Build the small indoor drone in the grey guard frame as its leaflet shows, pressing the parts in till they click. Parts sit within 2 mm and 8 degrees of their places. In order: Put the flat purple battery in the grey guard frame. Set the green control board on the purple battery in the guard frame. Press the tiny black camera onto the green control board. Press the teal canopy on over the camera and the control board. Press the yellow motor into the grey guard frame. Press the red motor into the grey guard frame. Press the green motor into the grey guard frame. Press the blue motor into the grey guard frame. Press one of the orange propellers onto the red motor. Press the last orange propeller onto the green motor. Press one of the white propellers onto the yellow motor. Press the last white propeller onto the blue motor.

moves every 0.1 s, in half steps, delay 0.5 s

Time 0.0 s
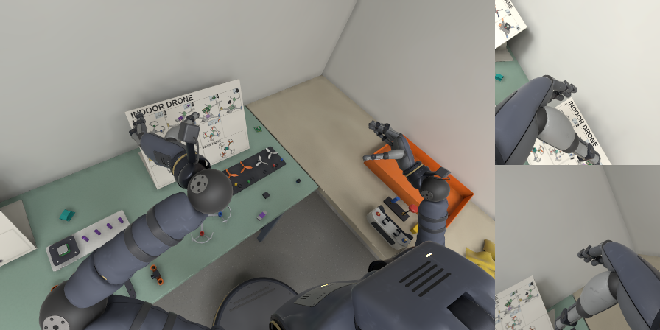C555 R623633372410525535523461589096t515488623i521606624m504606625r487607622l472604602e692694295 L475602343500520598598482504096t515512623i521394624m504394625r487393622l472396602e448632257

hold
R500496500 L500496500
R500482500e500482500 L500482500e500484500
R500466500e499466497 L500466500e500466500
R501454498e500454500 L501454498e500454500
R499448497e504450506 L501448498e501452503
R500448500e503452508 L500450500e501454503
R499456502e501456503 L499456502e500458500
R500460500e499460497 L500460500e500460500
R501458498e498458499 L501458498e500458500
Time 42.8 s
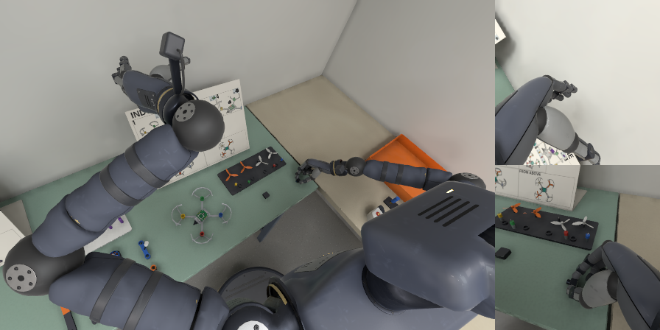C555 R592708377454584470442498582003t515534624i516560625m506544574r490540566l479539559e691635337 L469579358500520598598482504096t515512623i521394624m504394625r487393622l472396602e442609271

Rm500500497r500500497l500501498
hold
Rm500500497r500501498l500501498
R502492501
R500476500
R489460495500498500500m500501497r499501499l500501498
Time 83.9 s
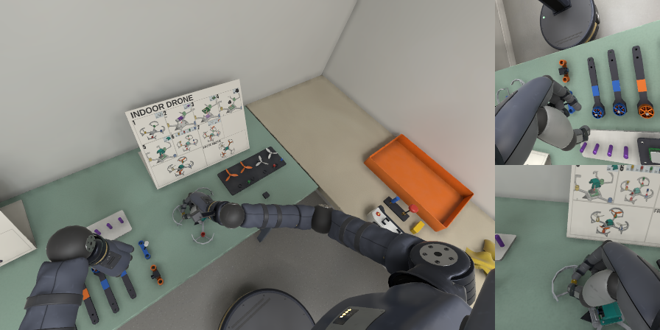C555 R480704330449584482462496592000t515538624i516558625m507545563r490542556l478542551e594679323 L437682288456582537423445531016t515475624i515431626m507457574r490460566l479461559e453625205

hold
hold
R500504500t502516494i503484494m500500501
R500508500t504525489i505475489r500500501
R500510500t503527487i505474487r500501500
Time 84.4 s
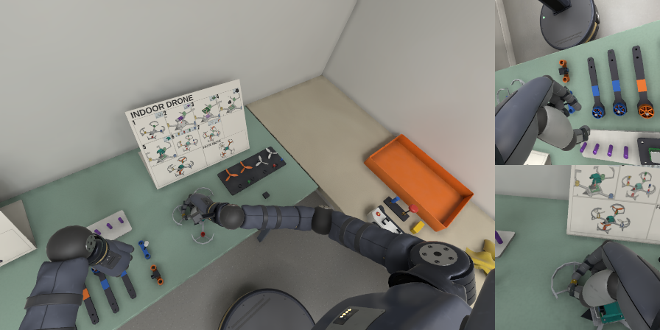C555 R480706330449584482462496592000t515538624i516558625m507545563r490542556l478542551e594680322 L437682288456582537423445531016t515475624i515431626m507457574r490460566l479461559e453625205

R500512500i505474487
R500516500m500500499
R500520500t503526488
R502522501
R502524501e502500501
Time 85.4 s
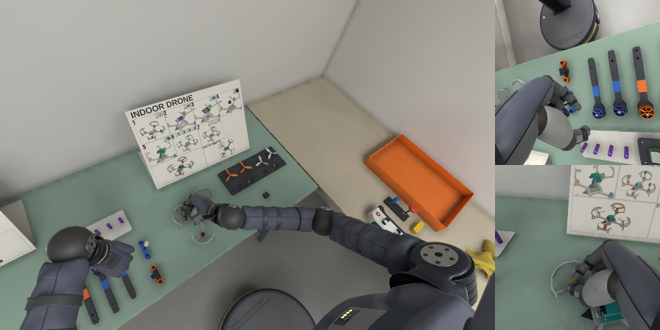C555 R480707330448584483462496592000t516539624i516557625m507545563r490543556l478542551e595680322 L438682288456582537423445531016t515475624i515431626m507457574r490460566l479461559e453625205

R499496502t500498500i500501500
R500496500t501497500i500502500
Ri500503500
hold
hold
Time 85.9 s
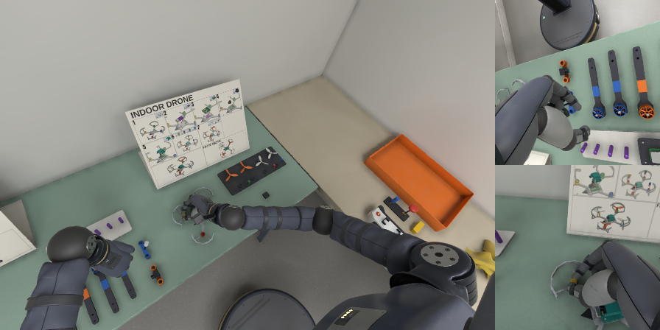C555 R480707330448584483462496592000t517539624i516557625m507545563r490543556l478542551e595680322 L437682288456582537423445531016t515475624i515431626m507457574r490460566l479461559e453625205

Rt499497500m500500502r500498504l500500502
R500498500m500499507r500499504l501498505
R500482500t498497500m500500506r500499504l500499504
R502464501503500500500i500501500m500497506r500500504l501497504
R506450502510504498500i499501500m499498504r500500503l500499504
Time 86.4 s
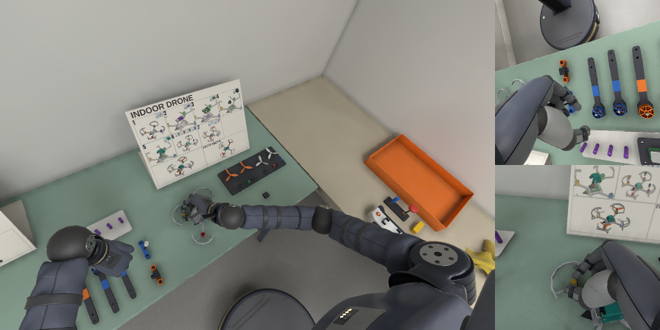C555 R480706330449584482462496592003t517535624i516561625m507545563r490543556l478542551e594680323 L437682288456582537423445531016t515475624i515431626m507457574r490460566l479461559e453625205

R516446506520510496500m499499504r500500502l501499503
R535448517525516495500r500500502e504488517
R557456532528520495500l500500501e522490524
R575466545529522496500m500501502l500500501e537496524
R583474550529522496500r500499501e549500523
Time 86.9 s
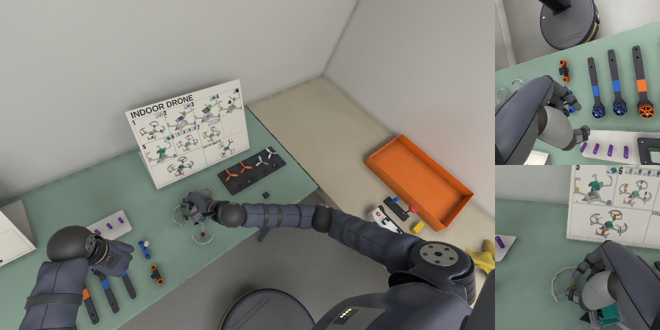C555 R480701331449585484462495593006t515532624i516562625m507543570r490541562l479540556e594679323 L437682288456582537423445531016t515475624i515431626m507457574r490460566l479461559e453625205

R588482554525522498500e560502522
R590486555521520500500r500499501e568502521
R590492558516518503500e575502519
R591494559512518505500e579500518
R591498559506516505500e584494516
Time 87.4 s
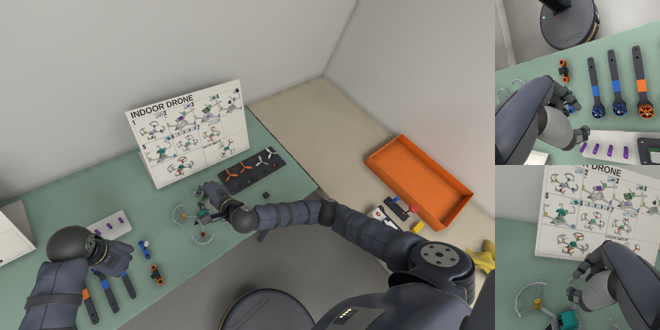C555 R497689341453587517479470593006t515532624i515562625m506543574r490541565l479539559e600676329 L437682288456582537423445531016t515475624i515431626m507457574r490460566l479461559e453625205

R591498559500514506500e586488513
R590500561496514507500e590484511
R590504561492512506500e593478508
R592506562486510507500e595470505
R592508562481508510500e598462502
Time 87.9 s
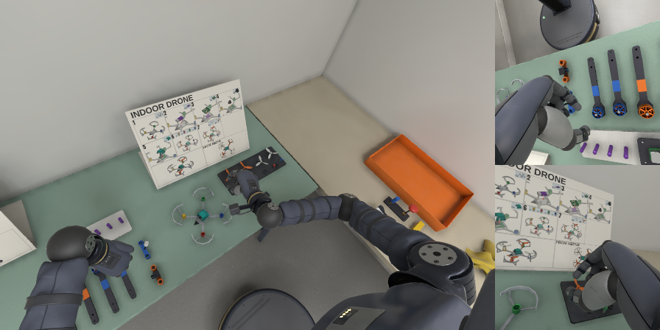C555 R519686356455582536495458591006t515532624i515562625m506544574r490540566l479539559e617677334 L437682288456582537423445531016t515475624i515431626m507457574r490460566l479461559e453625205

R592514562475508511500e597454501
R589518560474506509500e589448497
R575520554472504508500e575448495
R562522545472502508500
R542524531476502506500
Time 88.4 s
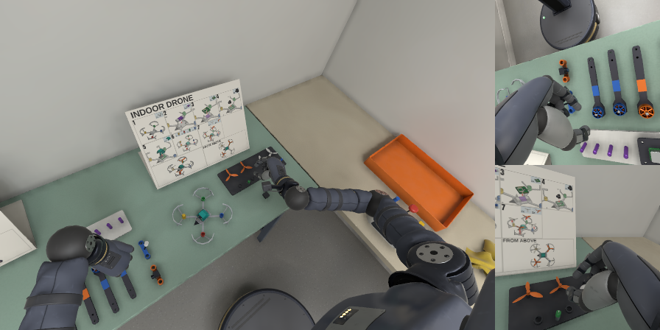C555 R544687372453582534508465593006t515532624i515562625m506544574r490540566l479539559e642671336 L437682288456582537423445531016t515475624i515431626m507457574r490460566l479461559e453625205

R524524518482500503500
R509516508489500501500
hold
hold
hold
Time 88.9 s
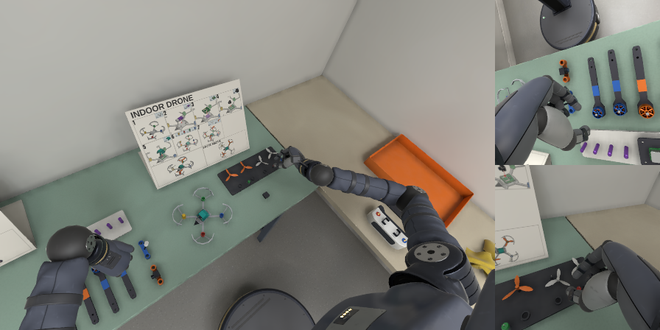C555 R564693386447584514514492599006t515532624i515562625m506544574r490540566l479539559e665657335 L437682288456582537423445531016t515475624i515431626m507457574r490460566l479461559e453625205

R499510510
R499522517
R499534517
R499542510
R499538504
R500528500
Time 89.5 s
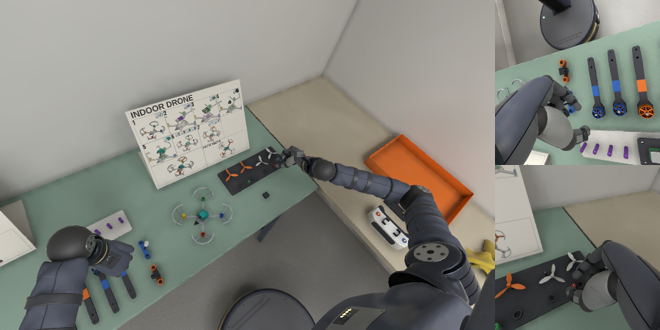C555 R566695387446584510514497599006t515532624i515562625m506544574r490540566l479539559e666656335 L437682288456582537423445531016t515475624i515431626m507457574r490460566l479461559e453625205

R503514500
hold
hold
hold
Rt500503500i501496500
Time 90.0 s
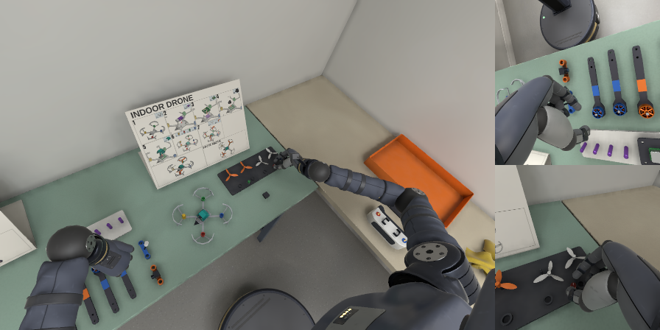C555 R565704390446584509514497599006t515532624i515562625m506544574r490540566l479539559e664660334 L437682288456582537423445531016t515475624i515431626m507457574r490460566l479461559e453625205

R499498502
Ri501496500
Rt500503500i500496500
Ri500496500
Rt500503500i500497500
Rt500502499i500497498
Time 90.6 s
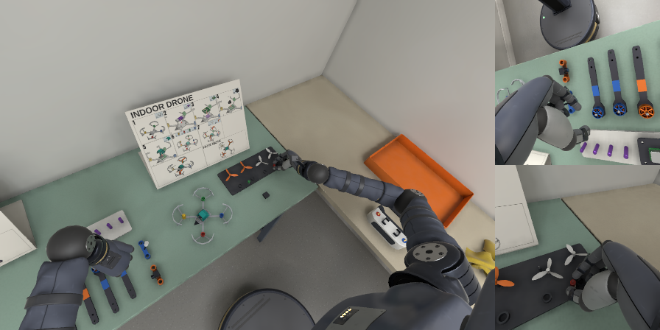C555 R566706390447584510514497599004t515533624i516561625m506544574r490540566l479539559e664661334 L437682288456582537423445531016t515475624i515431626m507457574r490460566l479461559e453625205

Rt500506498i501493497m500500497r500500498l500500498
Rt501509497i502491496r500500497l501500497
Rm500500497
Rm500500497r500500497l501501497
Ri501493498m500500497r500500497
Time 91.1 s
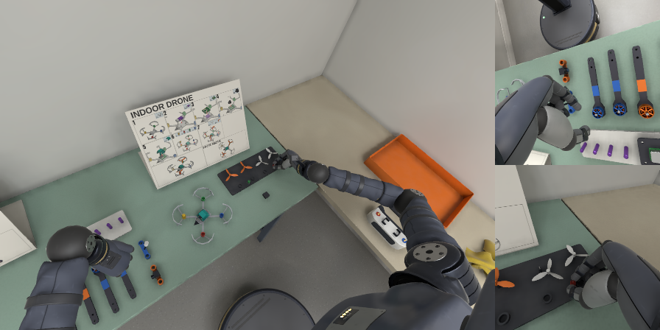C555 R565705391446584510514497599000t515535624i516557626m506544574r490540566l479539559e664661334 L437682288456582537423445531016t515475624i515431626m507457574r490460566l479461559e453625205

Rm500500497l500500498
Rm500500497r500500497l500500498
hold
Ri501491497m500500497r500501497l500501498
hold
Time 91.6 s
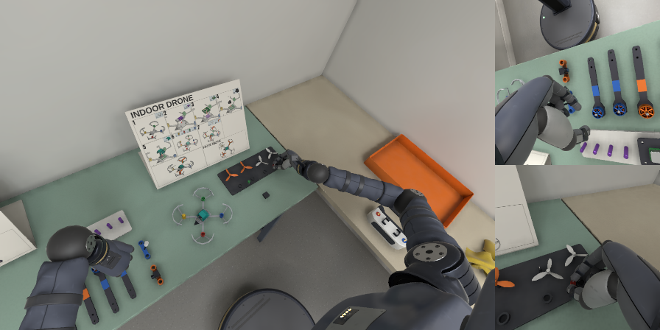C555 R565705391447584510514497599000t515535624i517556625m506544570r490540561l479540555e664661334 L437682288456582537423445531016t515475624i515431626m507457574r490460566l479461559e453625205

R500490500m500500497l500501498
R500476500
R494458492504500498500i501492497m500501498r499501499l500501499
R481448479508500496500e492492512
R466446460511500496500e478502513
R450448444512500495500m500500499r500502499
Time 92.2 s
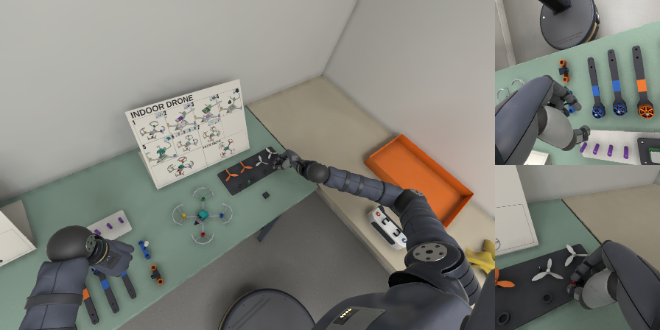C555 R565705391447584510514497599000t515536624i517556625m506544565r490541557l479541553e664661334 L437682288456582537423445531016t515475624i515431626m507457574r490460566l479461559e453625205

R441454431512498495500
R434460426511498496500
R431468423508498496500e423534508
R430476422505496497500e417532505
R430482422504496498500e413532500
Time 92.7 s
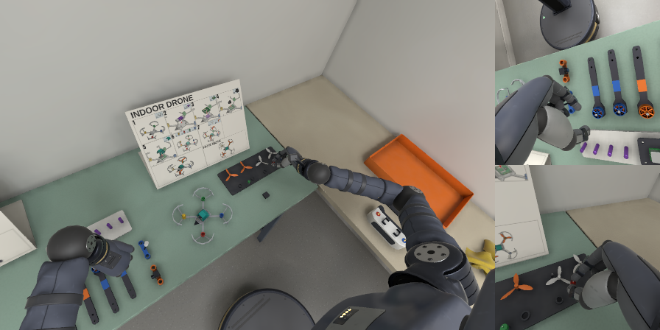C555 R560693385449584515514490599000t515536624i516556625m506545563r490542556l478542551e662659336 L437682288456582537423445531016t515475624i515431626m507457574r490460566l479461559e453625205

R431488420501496498500e410532494
R430492422501496498500e408528490
R430500422500494500500e411526484
R430506422497494500500e416524478
R431510423496494502500e418520473
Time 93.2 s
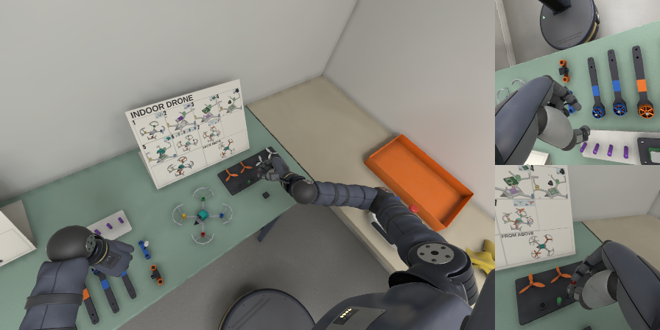C555 R542684364451585521511482598000t515536624i516556625m506545563r490543556l478542551e643668338 L437682288456582537423445531016t515475624i515431626m507457574r490460566l479461559e453625205

R433514425494494500500e425518468
R434522423493492502500e430518464
R434528426492492504500e440518462
R436534430489492504500e448518459
R445536438489492504500e460518461
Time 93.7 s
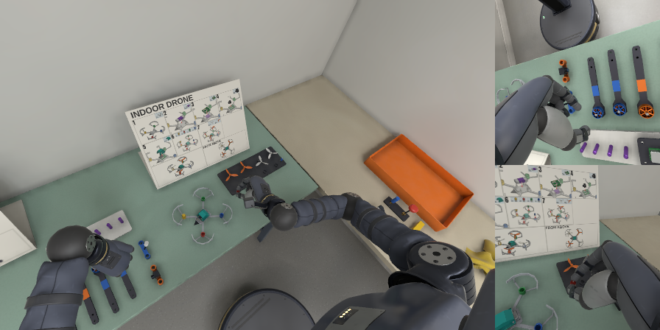C555 R523683343450585519506482598000t515536624i516556625m506545563r490543556l478542551e619676334 L437682288456582537423445531016t515475624i515431626m507457574r490460566l479461559e453625205

R455538448490494505500e473516467
R467536464490494505500e487514476
R481532479492494504500e500512484
R492524491493496502500e505508494
R498510496
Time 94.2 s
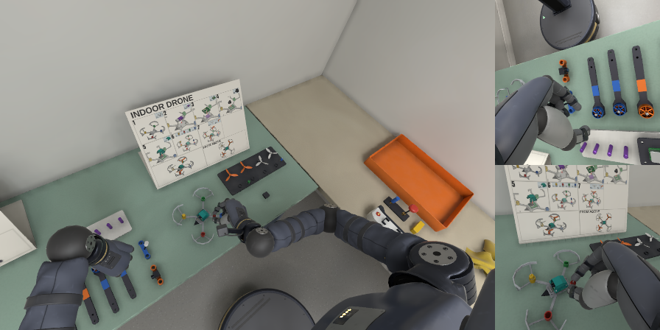C555 R505691323448585509500490599000t515536624i516556625m506545563r490543556l478542551e601681324 L437682288456582537423445531016t515475624i515431626m507457574r490460566l479461559e453625205

hold
hold
hold
R500510503
R500518503
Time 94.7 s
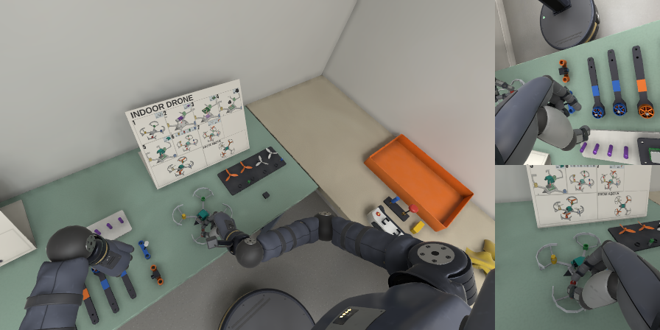C555 R498699315445584500496497600000t515536624i516556625m506545563r490543556l478542551e597684319 L437682288456582537423445531016t515475624i515431626m507457574r490460566l479461559e453625205

R502520501500502497500
R500516500
R498512499500500500500
R500510500
R502510501t502509497
R502508501
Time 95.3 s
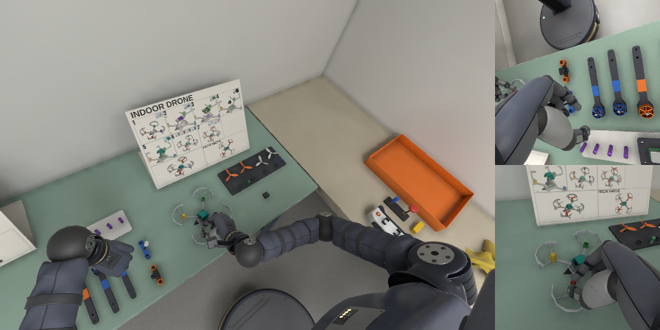C555 R499701315445584500496497600000t515536624i516556625m506545563r490543556l478542551e598685318 L437682288456582537423445531016t515475624i515431626m507457574r490460566l479461559e453625205

R502510501
R500508500
R500506500
hold
hold
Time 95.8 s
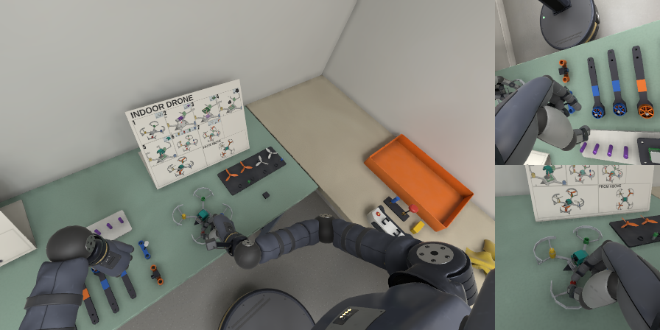C555 R499704315446584500496497600000t515536624i516556625m506545563r490543556l478542551e599686317 L437682288456582537423445531016t515475624i515431626m507457574r490460566l479461559e453625205

R500504500t502512496i502490496m500500501
R500508500t502520492i503481492r500499501
R500510500t503527488i505475488
R500512500
R500516500i505475487r500501499
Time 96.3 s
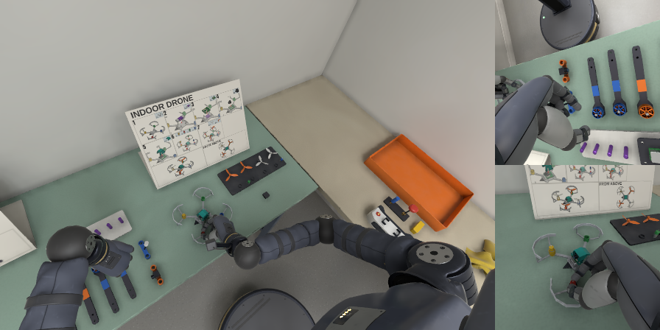C555 R499706316446584500496497600000t516536624i516556625m506545563r490543556l478542551e599686317 L437682288456582537423445531016t515475624i515431626m507457574r490460566l479461559e453625205

R500520500m500500499
R500522500i505474487
R500522500
R500522500
hold
